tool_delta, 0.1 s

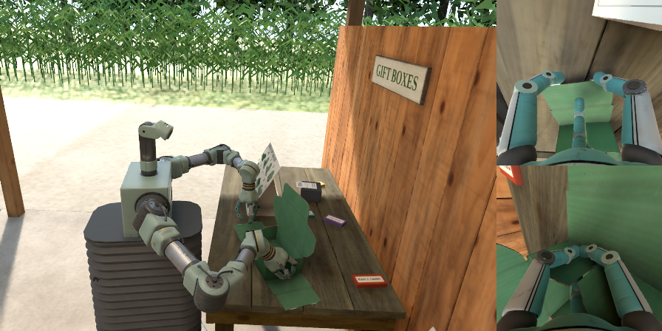R 209 883 1166, 63 72 29, -78 60 20, 0, tips 0 -6 145, 4 2 145, -10 2 146. L 43 863 1533, 3 100 -8, 73 3 68, 50, tips 0 33 147, 29 -17 147, -28 -16 146. Base. Camera 904, 2 36 93, 100 -5 0

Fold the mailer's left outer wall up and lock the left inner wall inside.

R504511514505495502525t500521487i476486479m531487477 L497501501500500500501t500500500i500500500m499500500 B500500500
